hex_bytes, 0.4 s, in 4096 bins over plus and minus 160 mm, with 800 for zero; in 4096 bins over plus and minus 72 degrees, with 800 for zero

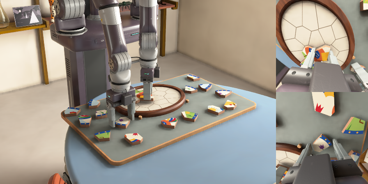R -61 653 1147, 0 100 0, -81 0 -58, 72. L 39 632 1317, 0 100 0, -14 0 -99, 45. Base. Camera 688, 0 43 90, 100 0 0

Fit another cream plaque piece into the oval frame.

8017FF8048008008003A980080580D7FA8018009FB800800800
